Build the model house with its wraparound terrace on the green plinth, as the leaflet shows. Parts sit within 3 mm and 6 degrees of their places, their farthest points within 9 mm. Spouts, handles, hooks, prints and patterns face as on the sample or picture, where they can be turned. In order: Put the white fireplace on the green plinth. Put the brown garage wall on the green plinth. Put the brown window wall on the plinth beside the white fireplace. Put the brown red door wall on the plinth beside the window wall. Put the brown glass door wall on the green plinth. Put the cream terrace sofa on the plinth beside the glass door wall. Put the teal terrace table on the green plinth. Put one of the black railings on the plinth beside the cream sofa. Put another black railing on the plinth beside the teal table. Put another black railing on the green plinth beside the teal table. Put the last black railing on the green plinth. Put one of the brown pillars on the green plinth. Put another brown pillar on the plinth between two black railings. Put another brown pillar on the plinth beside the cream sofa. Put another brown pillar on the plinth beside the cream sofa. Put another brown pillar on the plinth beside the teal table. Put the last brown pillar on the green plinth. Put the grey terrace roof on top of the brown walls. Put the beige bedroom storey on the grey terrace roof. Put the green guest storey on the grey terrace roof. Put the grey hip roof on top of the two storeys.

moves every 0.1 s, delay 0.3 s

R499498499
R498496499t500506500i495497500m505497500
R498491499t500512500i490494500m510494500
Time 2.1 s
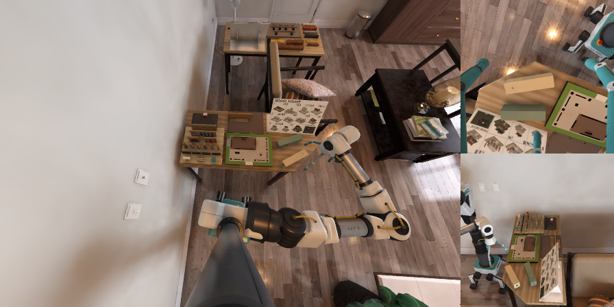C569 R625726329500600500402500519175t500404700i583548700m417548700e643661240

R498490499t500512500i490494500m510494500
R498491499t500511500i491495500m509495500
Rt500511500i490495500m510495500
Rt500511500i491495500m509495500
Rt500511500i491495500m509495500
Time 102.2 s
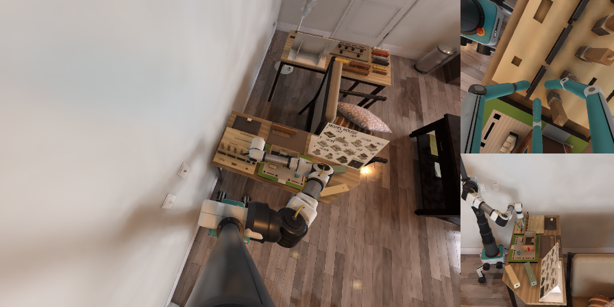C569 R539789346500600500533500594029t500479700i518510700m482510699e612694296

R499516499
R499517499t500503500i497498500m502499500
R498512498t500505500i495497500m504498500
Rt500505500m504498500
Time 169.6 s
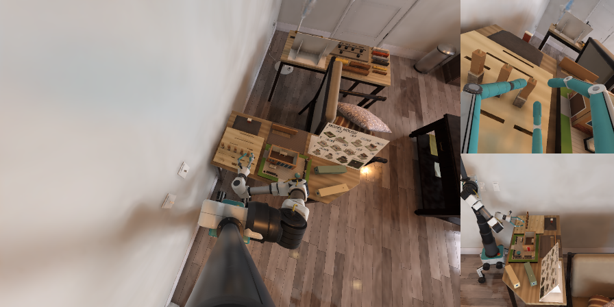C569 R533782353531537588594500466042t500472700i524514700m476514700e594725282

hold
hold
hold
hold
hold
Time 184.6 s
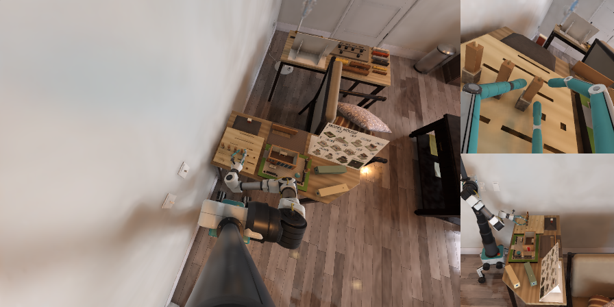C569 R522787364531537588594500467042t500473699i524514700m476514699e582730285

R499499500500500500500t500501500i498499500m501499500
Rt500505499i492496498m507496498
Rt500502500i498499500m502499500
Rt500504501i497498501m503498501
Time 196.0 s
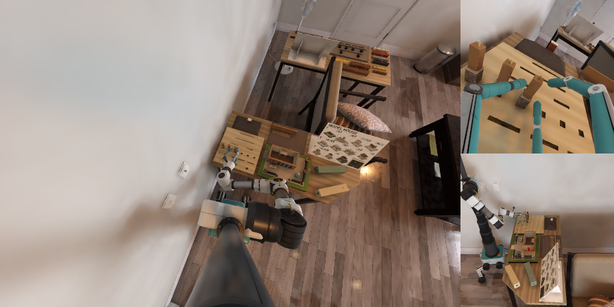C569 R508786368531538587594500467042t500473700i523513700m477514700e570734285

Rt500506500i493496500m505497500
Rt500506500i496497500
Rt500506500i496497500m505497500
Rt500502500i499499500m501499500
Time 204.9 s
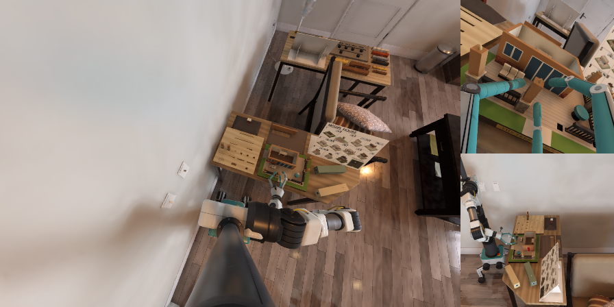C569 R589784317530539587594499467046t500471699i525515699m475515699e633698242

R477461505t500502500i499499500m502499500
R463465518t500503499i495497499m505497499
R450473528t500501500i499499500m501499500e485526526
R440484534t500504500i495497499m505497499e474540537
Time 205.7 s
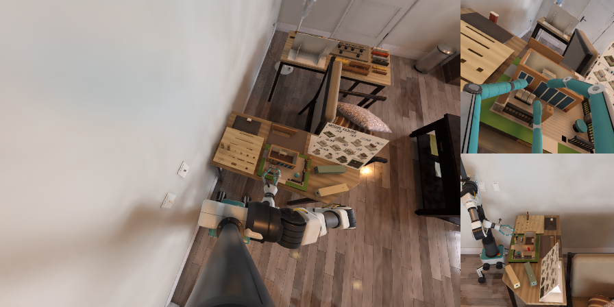C569 R569769323530539587594499467036t500475699i521512699m479512699e627705249

R433508537e448540540
R434509537e446535539
R434509537
R434509537
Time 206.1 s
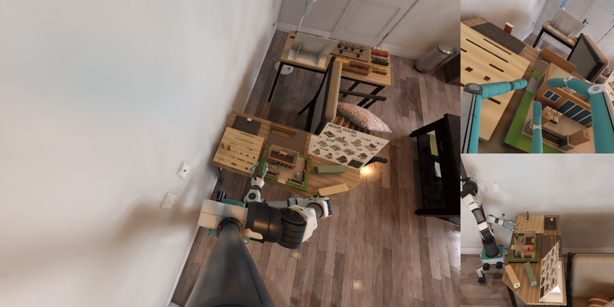C569 R549771335531538587594500467042t500473699i523514700m476514700e612721261

R434509536
R434508536501500500500
R435509536
R437509535
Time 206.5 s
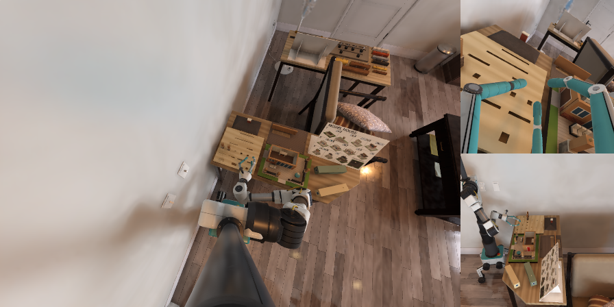C569 R527774347531538587594500467042t500473699i523514700m476514700e594730272

R438510534
R441512533
R444514531
R454516526
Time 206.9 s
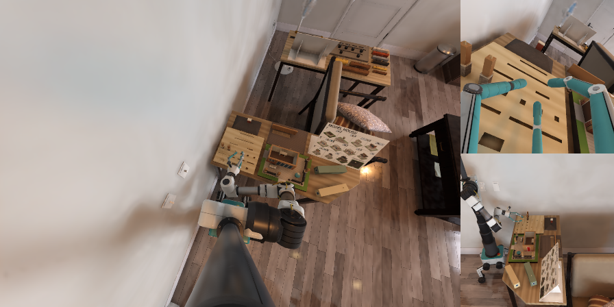C569 R511777357531537587594500466042t500473699i523514700m476514700e575735280

R464516519
R478512511
hold
R496503501500499500500
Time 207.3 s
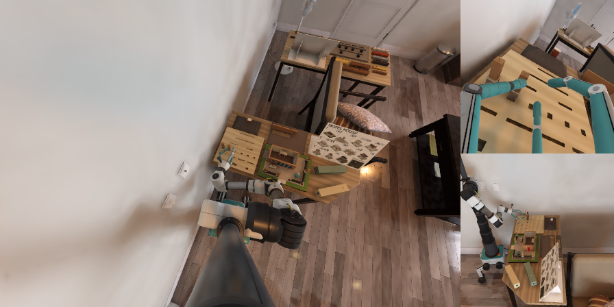C569 R496782365532537587594500466042t500473699i523514700m476514700e559736284

R498500500
hold
hold
R501502506
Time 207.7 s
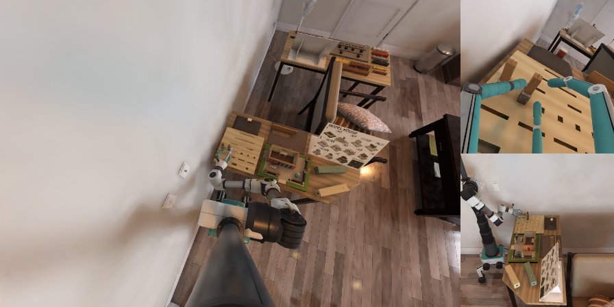C569 R493784367531537587594500467042t500473699i523514700m476514700e556737285

R504505513
R506508519
R507509521
R505506516
hold
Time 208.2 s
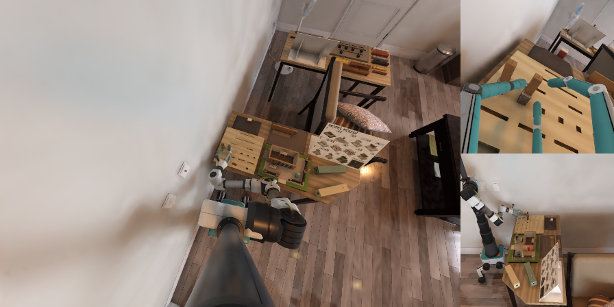C569 R494785370531537588594500467042t500473699i523514700m476514700e556736286

R500501503
Rt500503500i497499500m503498500
Rt500508500i493496500m508496500
Rt500502499i497498499m503498499
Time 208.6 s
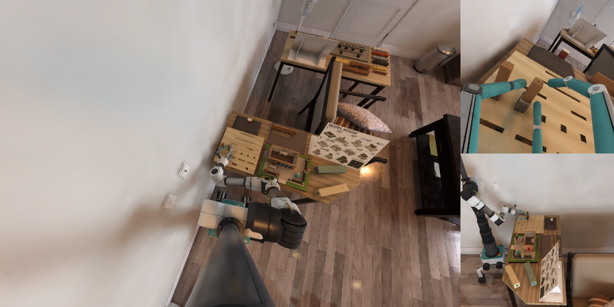C569 R496787374531537588594500467042t500473699i523514700m476514700e556735287

Rt500507498i490494497m510494497
Rt500504500i497498500m503498500
Rt500502501i498499501m502499501
Rt500501500i499499500m501499500
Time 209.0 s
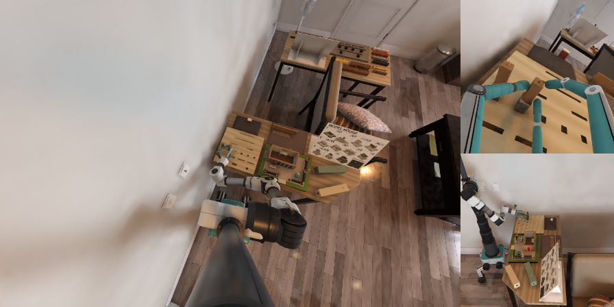C569 R496787374531537588594500467027t500479698i517510698m483510698e556735287

Rt500507497i490494496m510494496
Rt500513495i483490493m517489493
Rt500513496i485490494
Rt500517495i491489496m510490496
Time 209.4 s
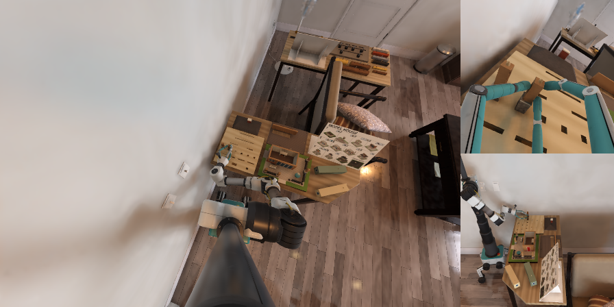C569 R496787374531537588594500467022t500481699i514509699m486509699e556735287

Ri494489497m507490497
R499498499i495488497m506489497
R499493499t500515495m506488496
R499487499
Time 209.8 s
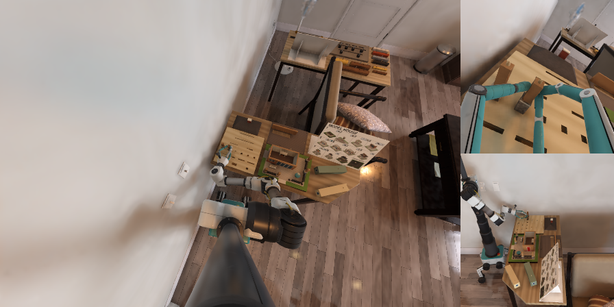C569 R496787374531537588594500467011t500482698i505507696m495507697e556735287

R499477500i496487496m505487496
R498472500
R499476500
R499485499t500517495i497487497m504487497
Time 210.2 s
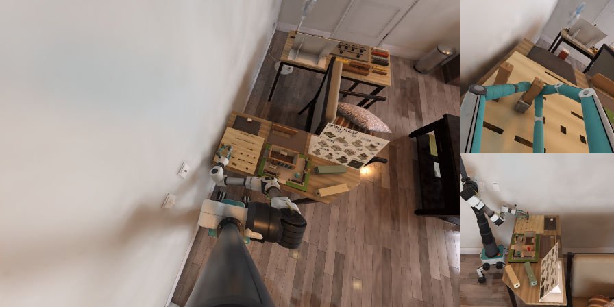C569 R496785374531537588594500467011t500482698i505506696m494506697e557735287

R499493499
Ri498487497m502487497
Rt500517495i489492495m511492494
hold
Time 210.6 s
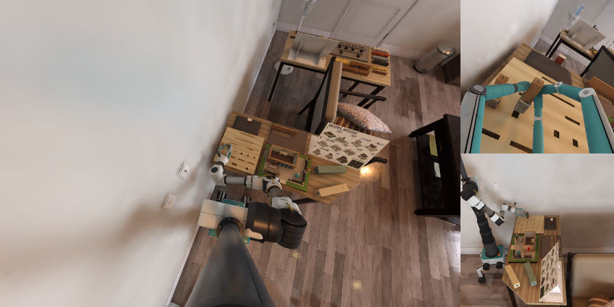C569 R496779374530538588594500467010t500481698i506505696m495505697e559734288

R501498498t500518494i487491493m513490493
R509496494t500518494i487489493e513497501
R520494488
R537490479
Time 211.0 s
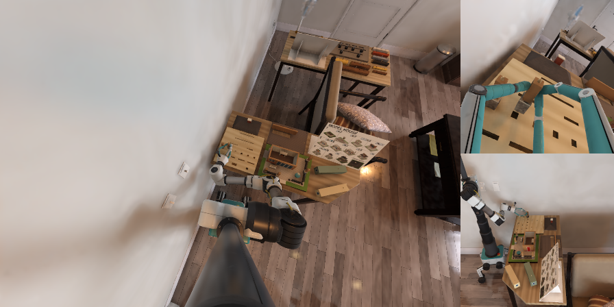C569 R496778374531537588594500467010t500482698i505506696m496506696e558734288

R550486471500499500500
R560483465
R565482462
R566482462500500500500
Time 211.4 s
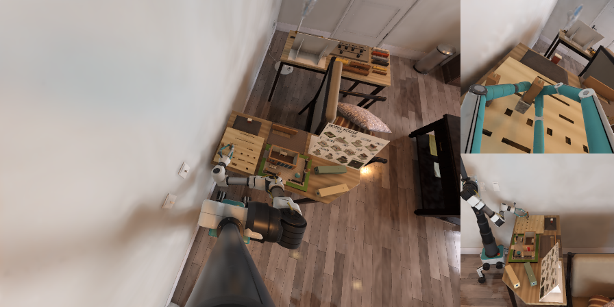C569 R503776370530537588595500467010t500482698i505507696m496506696e569733286

R567482462500500500500
R566481462
R566481462
R566481462500500500500
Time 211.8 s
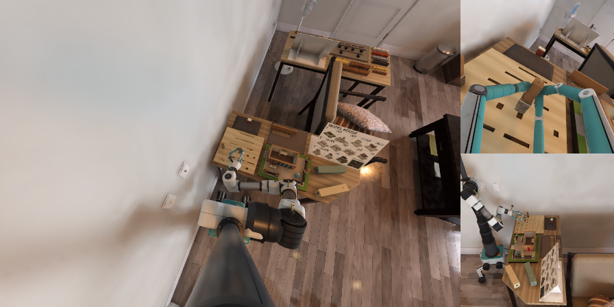C569 R522771360529538588595500468010t500482698i505507696m496506696e590729279

R566481462
R566481462
R566481462501500500500e560450455
R566481462
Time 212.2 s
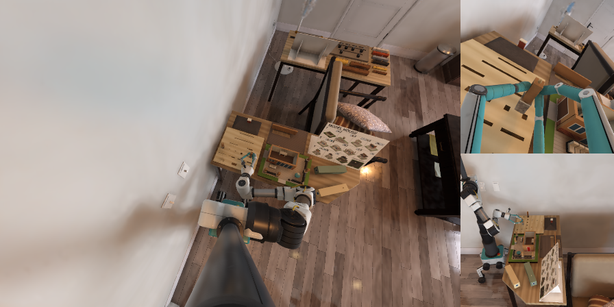C569 R543766348529538588595501469010t500482698i505507696m496506696e610720267

R566481462
R566481462500500500500
R566481462500499500500
R566483462
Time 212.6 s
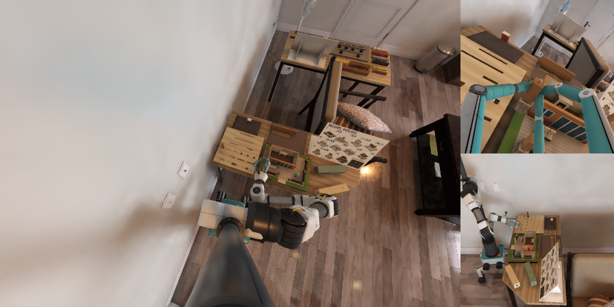C569 R563761337528538588595501469010t500482698i505507696m496506696e628705254

R565485462
R564492463
R561499464
R557511467
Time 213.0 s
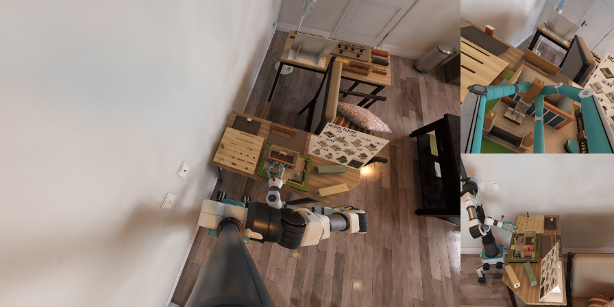C569 R584755326527538588595501470010t500482698i505507696m496506696e639683236

R551523470
R541536476i489488494
R530544483499499500500
R518545489
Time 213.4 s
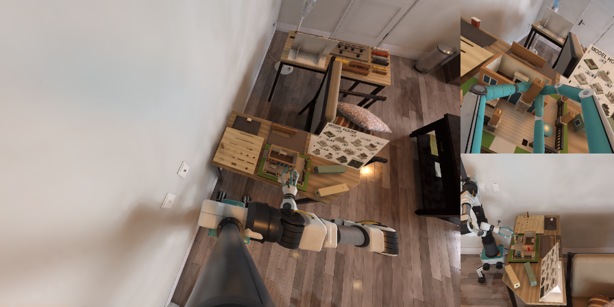C569 R604757315527538588595501470010t500482698i505507696m496506696e642667224

R509541494i487489493
R503528497
hold
R499505500500501500500
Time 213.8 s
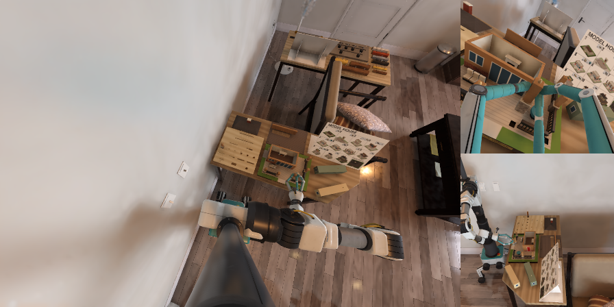C569 R612770310526538589596501471010t500482698i505506696m496506696e641670226

hold
hold
hold
R498504500
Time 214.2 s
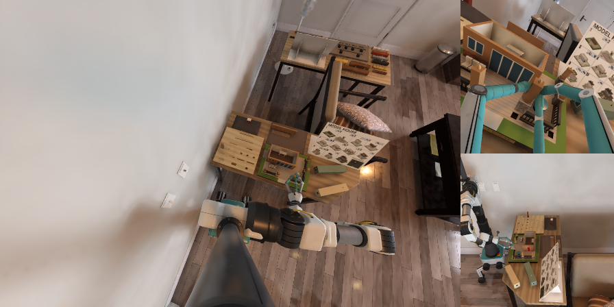C569 R613775310526539588596501471010t500482698i505507696m496506696e641674227

R498510500499500500500e500505507
R498516500
R498519500
R499517499
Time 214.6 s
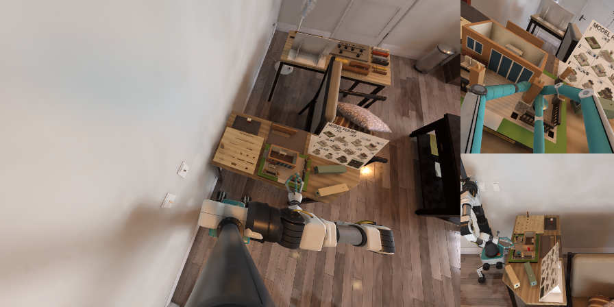C569 R613776310527539588596501471010t500482698i505507696m496506696e641675228

R498513499
R499508499
R498506499
R499504500
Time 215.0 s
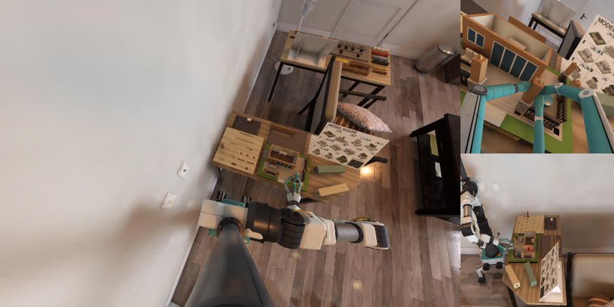C569 R612781310527539588596501471010t500482698i505507696m496506696e640679231

R499504500t500521493i484486491m517487491
R499505500500502500500t500530488i473480484m526481484
R499507499500504500500t500531487i472480483m528480483
R499508499t500532487i470479482m528479482
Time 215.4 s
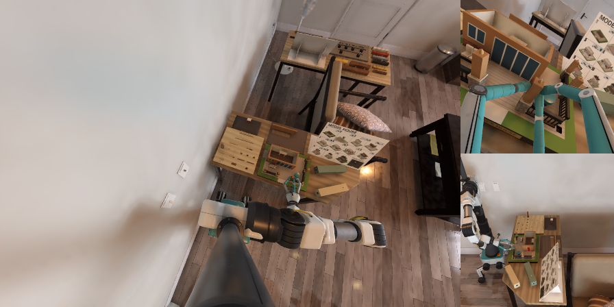C569 R612783310527539588596501471010t500482698i505507696m496507696e640680231

R499508499
Rm528478482
R499505499
hold
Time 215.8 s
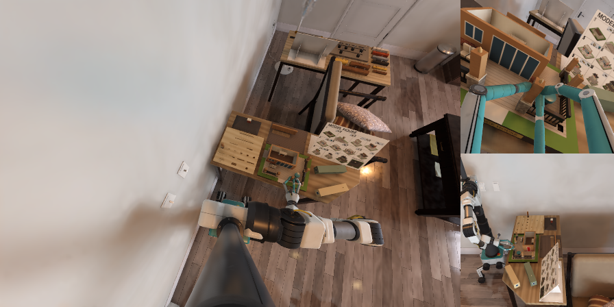C569 R613784310529538588595502468009t500483698i504507696m497507696e639683233

hold
R499501499
R499499500500500500500t500524492i477483488m521483488
Rt500508498i492494497m508494497
Rt500499500i501500500m500501500
Rt500499500i501500500m499500500
R499499500t500499500i501500500m499500500
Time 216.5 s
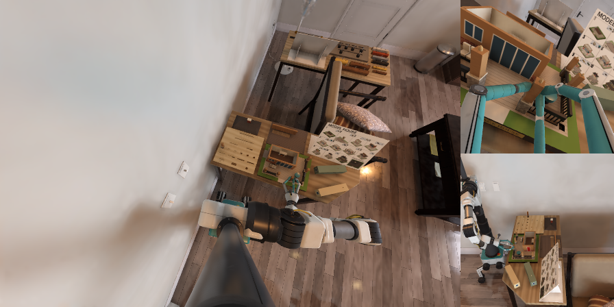C569 R613785310529538588595502467009t500483698i505507696m497507696e639683233

Rt500499500i501500500m498500500
Rt500494500i507503500m493503500
Rt500486500i518507501m481507501
Rt500490501i516506502m482506502
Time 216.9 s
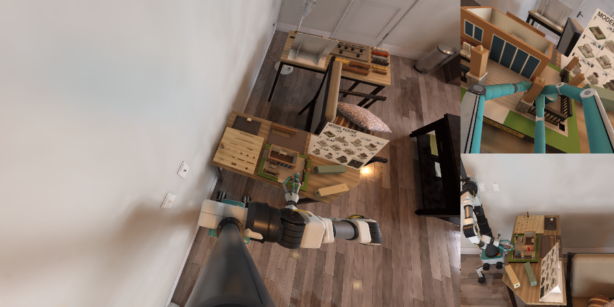C569 R612785310529538588595502467014t500480698i507509697m495509697e639683233

Rt500496501i510503502m489503502
Rt500502501m496500501
hold
hold
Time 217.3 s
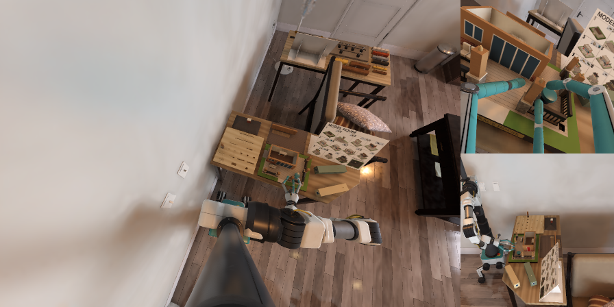C569 R612785310529538588595502467045t500468699i523515699m477515698e639683233

hold
R497495492
R496490485
R494481480
R492471482
